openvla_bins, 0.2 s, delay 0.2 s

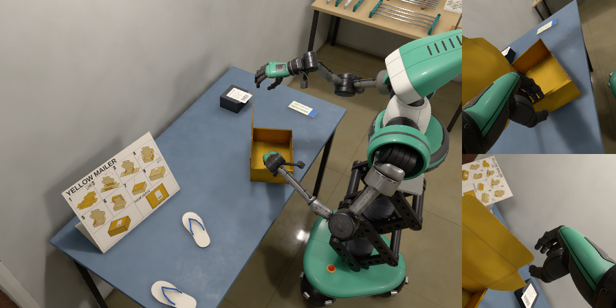R 139 -283 1712, -38 43 82, -93 -22 -31, 34, tips 15 22 124, 21 72 125, 4 72 126, -13 71 122, -27 74 109. L 190 71 1769, 0 61 79, -8 79 -61, 26, tips 15 -27 124, 21 -67 125, 4 -68 125, -13 -68 122, -28 -70 109. Base. Camera 1462, 0 -67 -74

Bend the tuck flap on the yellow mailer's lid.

121 143 142 127 130 132 92 128 128 128 128 128 128 128 128 128 128 128 128 128 128 128 128 128 128 128 128 128 79 128 128 128 128 128 128 128 128 128 128 128 128 128 128 128 128 128 128
